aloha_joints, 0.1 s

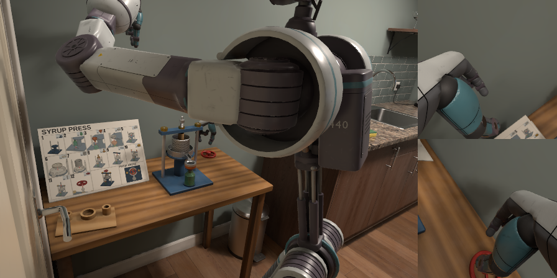R joints 39 70 -44 94 64 -41 12, 658 -513 114, 0 0 -100, 98 17 0, 25, tips 21 26 153, 22 89 154, 9 55 93. L joints 98 10 -51 79 58 -93 26, 780 -121 625, 0 -1 -100, -86 51 -1, 31, tips 22 -22 153, 22 -94 155, 8 -54 93. Torso joints 546. Base. Camera -184 685 705, 52 -77 -37, -80 -59 8
[1.715, 0.170, -0.893, 1.377, 1.010, -1.631, 0.459, 0.26, 0.022, -0.022, 0.153, 0.022, -0.094, 0.155, 0.008, -0.054, 0.093, 0.685, 1.225, -0.762, 1.643, 1.110, -0.710, 0.208, 0.21, 0.021, 0.026, 0.153, 0.022, 0.089, 0.154, 0.009, 0.055, 0.093, 0.546, 0.000, 0.000, 0.000]

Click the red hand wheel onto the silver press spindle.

[1.715, 0.170, -0.893, 1.377, 1.011, -1.632, 0.459, 0.26, 0.022, -0.022, 0.153, 0.022, -0.094, 0.155, 0.008, -0.054, 0.092, 0.657, 1.194, -0.766, 1.540, 1.091, -0.647, 0.197, 0.21, 0.021, 0.026, 0.154, 0.022, 0.090, 0.154, 0.009, 0.055, 0.093, 0.546, 0.000, 0.000, 0.000]
